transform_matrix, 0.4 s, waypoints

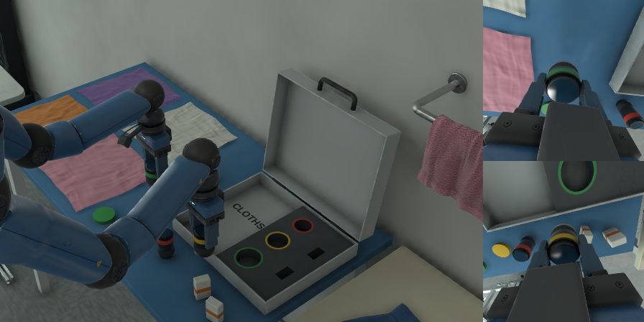R 565 -15 128, -1 0 -100, 1 -100 0, 47. L 616 293 100, 0 0 -100, 0 -100 0, 55. Base. Camera -21 -964 1198, 47 64 -61, 81 -59 0
right matrix: 1.000 0.008 -0.008 0.565 0.008 -1.000 -0.002 -0.015 -0.008 0.002 -1.000 0.128; gripper: 0.047
left matrix: 1.000 0.000 -0.001 0.616 0.000 -1.000 -0.002 0.293 -0.001 0.002 -1.000 0.100; gripper: 0.055
base: 0.000 0.000 0.000

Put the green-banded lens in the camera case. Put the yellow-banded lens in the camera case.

right matrix: 1.000 0.009 -0.003 0.590 0.009 -1.000 -0.002 -0.024 -0.003 0.002 -1.000 0.130; gripper: 0.042
left matrix: 1.000 0.000 -0.002 0.616 0.000 -1.000 0.000 0.293 -0.002 0.000 -1.000 0.108; gripper: 0.050
